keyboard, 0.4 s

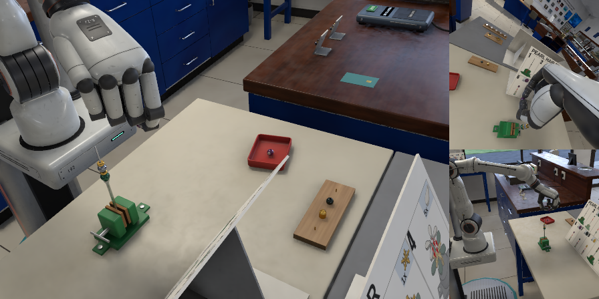R -163 361 538, 4 100 -3, 65 -5 -76, 0, tips 25 51 155, 26 80 157, 9 64 90, -14 61 80, -32 59 72. Camera 579, -5 61 79, 100 8 0

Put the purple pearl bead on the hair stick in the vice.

> a60 f4 s15
